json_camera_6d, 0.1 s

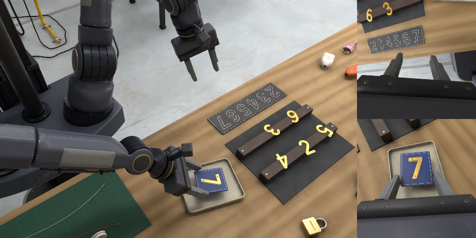R 56 162 828, 68 37 63, 17 76 -63, 69. L 73 -133 870, 32 68 66, -91 42 0, 56. Camera 784, 1 -64 -77
{"right": {"position": [0.056, 0.162, 0.828], "rotation": [0.708, -0.539, -0.455, 0.171, 0.757, -0.631], "gripper": 0.069}, "left": {"position": [0.073, -0.133, 0.870], "rotation": [0.275, 0.601, -0.750, -0.908, 0.420, 0.003], "gripper": 0.056}}

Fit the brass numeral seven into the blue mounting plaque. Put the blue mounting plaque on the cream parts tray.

{"right": {"position": [0.056, 0.166, 0.831], "rotation": [0.708, -0.540, -0.456, 0.171, 0.757, -0.631], "gripper": 0.059}, "left": {"position": [0.073, -0.133, 0.870], "rotation": [0.275, 0.601, -0.750, -0.908, 0.420, 0.003], "gripper": 0.056}}
